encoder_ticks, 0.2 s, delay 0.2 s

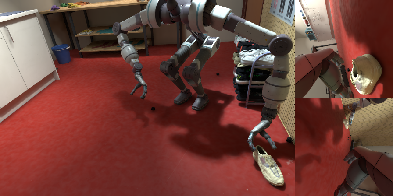R joints 50 76 -70 126 -69 -20 47, 473 -244 246, 75 0 -66, 0 100 0, 108, tips 21 -7 153, 30 122 155, 5 122 154. L joints 22 71 -55 75 -96 -61 107, 376 732 114, 64 61 -46, -69 72 -1, 107, tips 21 6 153, 30 -122 155, 6 -122 154. Torso joints 50. Base. Camera 1485 891 1109, -61 -61 -51, -66 74 -11
2612,2912,1247,3476,1261,1823,2586,108,21,-7,153,30,122,155,5,122,154,2299,2860,1418,2902,950,1356,3262,107,21,6,153,30,-122,155,6,-122,154,50,0,0,2048

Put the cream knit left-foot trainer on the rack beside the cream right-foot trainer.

2612,2912,1247,3476,1262,1823,2585,108,21,-7,153,30,122,155,5,123,154,2313,2836,1416,2870,933,1364,3273,107,21,5,153,30,-121,155,6,-122,154,50,0,0,2048
